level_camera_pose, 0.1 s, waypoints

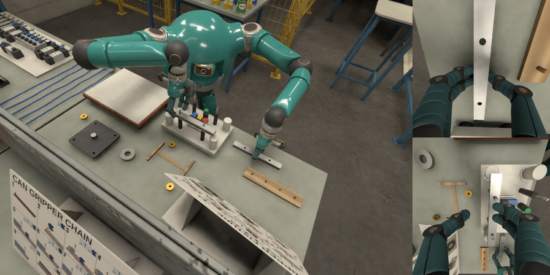R -58 582 583, -1 100 0, 48 0 88, 40, tips 0 -29 146, 12 28 147, -12 28 147. L 283 748 506, 0 100 0, -52 0 -86, 18, tips 0 17 145, 12 -18 146, -12 -18 146. Base. Camera 765, 7 79 61, 100 -8 0
R486646396499600500548500588040t500500500i500500500m500500500 L571687377500600500448500414018t500500500i500500500m500500500 B500500500

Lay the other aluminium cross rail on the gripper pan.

R452653393500600500541500591040 L571685377500600500449500414003t500476488i500519493m500520492
